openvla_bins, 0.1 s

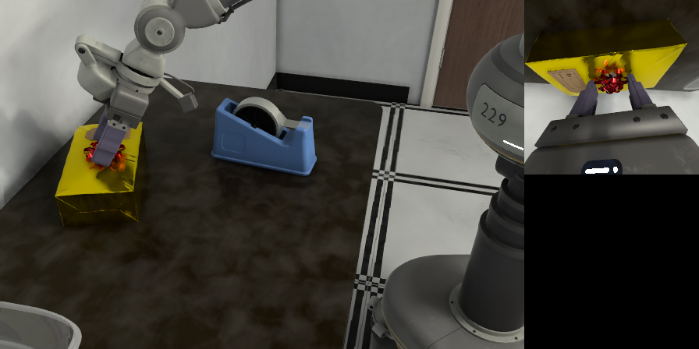R -252 -46 906, -49 76 43, 19 58 -79, 54. Camera 576, 0 -81 -59

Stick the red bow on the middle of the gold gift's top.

128 128 128 128 128 128 190
